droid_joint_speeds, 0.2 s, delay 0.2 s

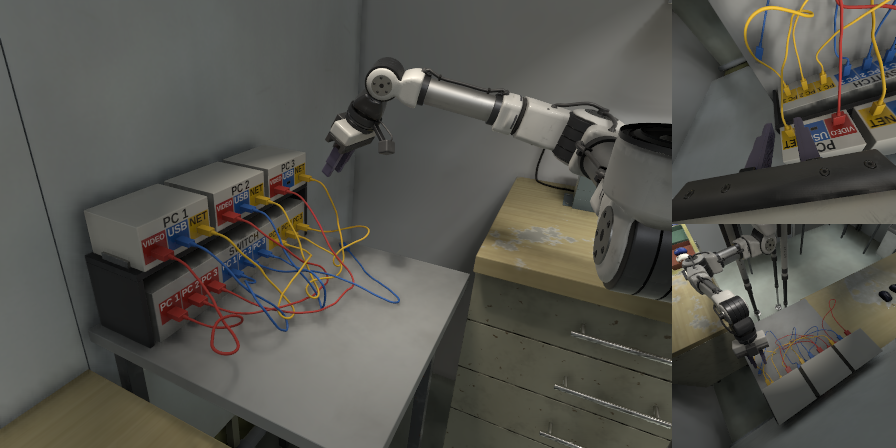R joints 72 92 -78 97 82 -74 23, 827 -204 205, 50 3 -86, -6 100 0, 28. Torso joints 626. Base. Camera 250 507 502, 56 -71 -43, -77 -63 3

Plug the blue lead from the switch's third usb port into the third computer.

[0.24, 0.11, -0.05, 0.59, -0.21, -0.21, 1.02, 0.75, 0.009, 0.000, 0.000, 0.00]
